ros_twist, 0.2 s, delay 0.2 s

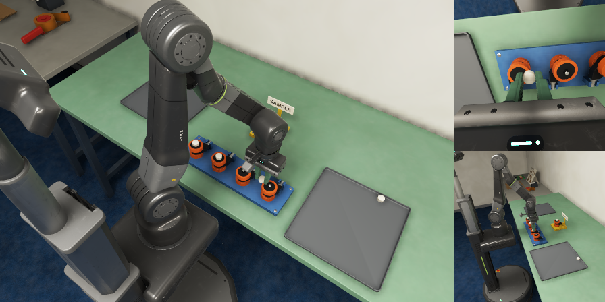R 330 -177 111, 0 0 -100, 2 100 0, 21. Base. Camera -233 -420 982, 52 35 -78, 57 -82 1

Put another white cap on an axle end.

twist: {linear: {x: 0.020, y: 0.123, z: -0.026}, angular: {x: 0.00, y: 0.00, z: 0.00}}
gripper: {position: 0.000}
cmd_vel: {linear: {x: 0.000, y: 0.000}, angular: {z: 0.00}}
